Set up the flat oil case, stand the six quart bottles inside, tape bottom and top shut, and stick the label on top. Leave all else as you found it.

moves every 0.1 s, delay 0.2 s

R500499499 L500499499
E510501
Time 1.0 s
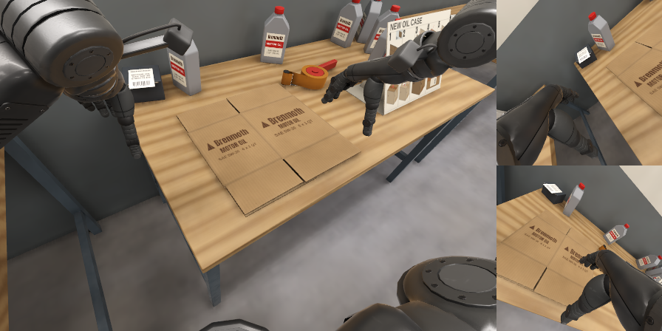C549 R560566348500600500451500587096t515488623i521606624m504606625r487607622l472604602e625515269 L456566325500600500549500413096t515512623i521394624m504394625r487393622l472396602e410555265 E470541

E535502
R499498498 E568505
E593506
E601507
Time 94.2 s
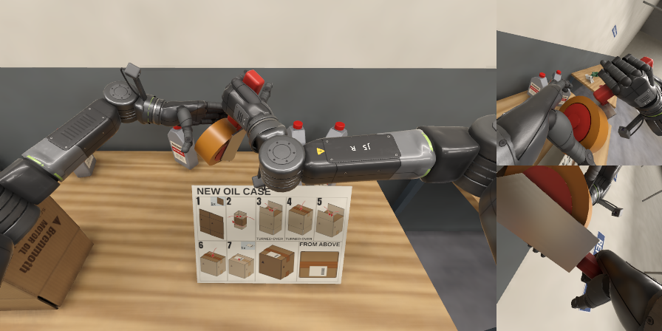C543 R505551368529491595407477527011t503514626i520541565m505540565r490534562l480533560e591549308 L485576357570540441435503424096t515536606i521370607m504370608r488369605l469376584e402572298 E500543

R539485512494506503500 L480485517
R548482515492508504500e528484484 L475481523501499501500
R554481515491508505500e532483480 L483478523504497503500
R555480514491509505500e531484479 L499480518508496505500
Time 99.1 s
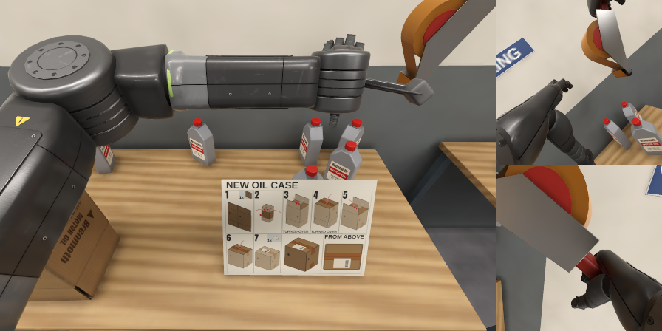C543 R631514390574553542453496588011t503514626i520541565m505540565r490534562l480533560e618523282 L552552365522581555469559425096t515536606i521370607m504370608r488369605l469376584e456527311 E500543

B483557500
B482561500
B481563501
B479566501
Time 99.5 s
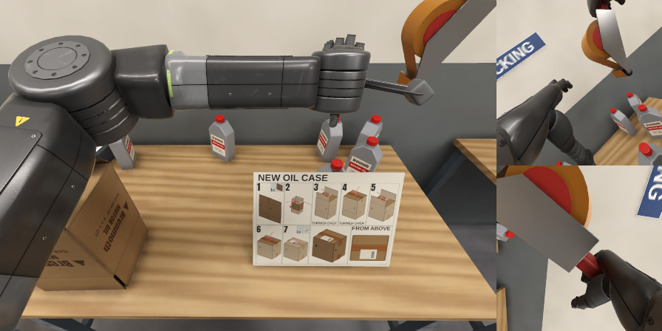C543 R631513390574553542453496588011t503514626i520541565m505540565r490534562l480533560e619523283 L552552365522581555469559425096t515536606i521370607m504370608r488369605l469376584e457527312 E500543

B479568501
B479570501
R498497497 B478571501
B477573501
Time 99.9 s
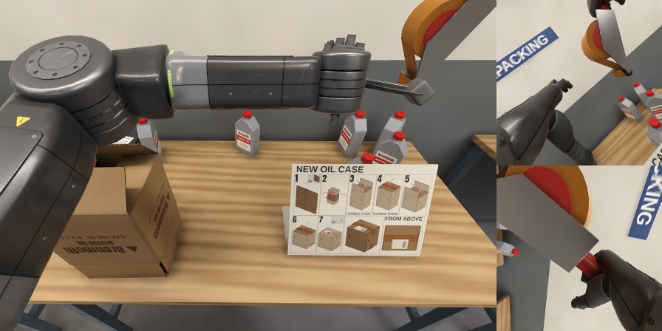C543 R631513390574553542453496588011t503514626i520541565m505540565r490534562l480533560e620523283 L552552365522581555469559425096t515536606i521370607m504370608r488369605l469376584e458527312 E500543

B477573501
B478573500
B478573500
B478573501
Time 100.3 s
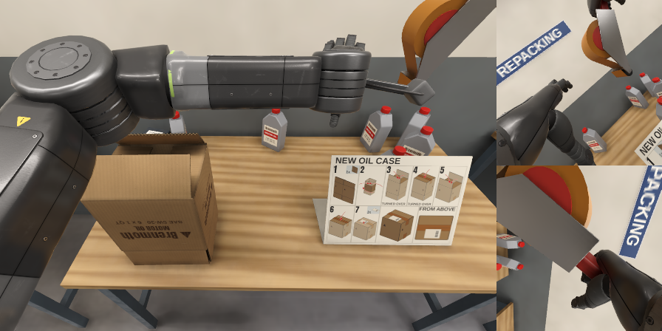C543 R631513390574553542453496588011t503514626i520541565m505540565r490534562l480533560e621523283 L553552365522581555469559425096t515536606i521370607m504370608r488369605l469376584e458527312 E500543

B478572501
B478572501
B478570501
B479567501
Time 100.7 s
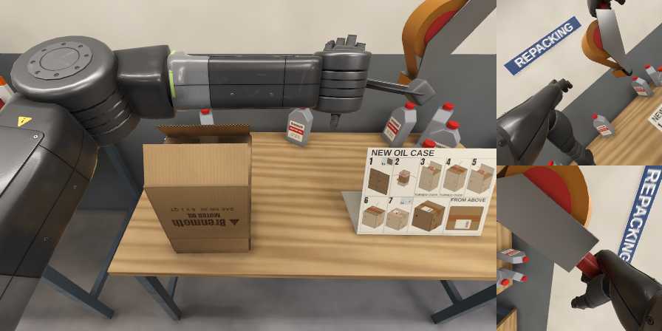C543 R631514390574553542453496588011t503514626i520541565m505540565r490534562l480533560e620523283 L553552365522581555469559425096t515536606i521370607m504370608r488369605l469376584e458527312 E500543

B480565500
B481562500
B482558501
B483555501
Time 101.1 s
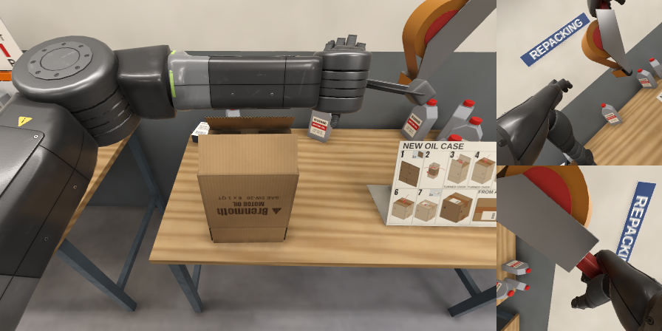C543 R632513390574553542453496588011t503514626i520541565m505540565r490534562l480533560e621523283 L553552365522581555469559425096t515536606i521370607m504370608r488369605l469376584e459527312 E500543

B484551501
B486547500
B487543500
B488538500
